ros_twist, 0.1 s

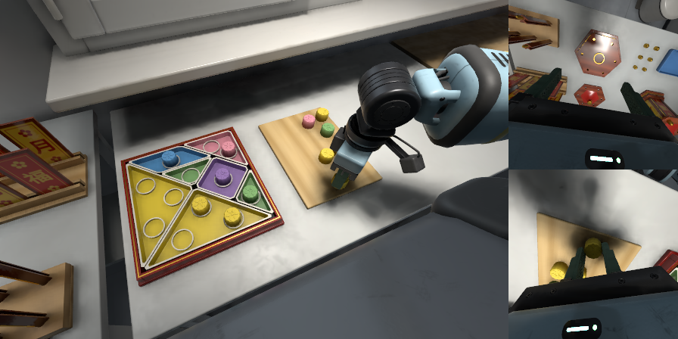R 390 -310 38, 0 -1 -100, -51 86 -1, 31. L 405 561 308, 0 0 -100, 0 100 0, 110. Base. Head -23 55. Camera 212 -28 455, 53 -22 -82, -39 -92 0

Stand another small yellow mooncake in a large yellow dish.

right_twist: {linear: {x: 0.001, y: 0.000, z: 0.127}, angular: {x: 0.00, y: 0.00, z: 0.00}}
right_gripper: {position: 0.030}
left_twist: {linear: {x: 0.000, y: 0.000, z: 0.000}, angular: {x: 0.00, y: 0.00, z: 0.00}}
left_gripper: {position: 0.110}
cmd_vel: {linear: {x: 0.000, y: 0.000}, angular: {z: 0.00}}
head: {pan: 0.00, tilt: 0.00}
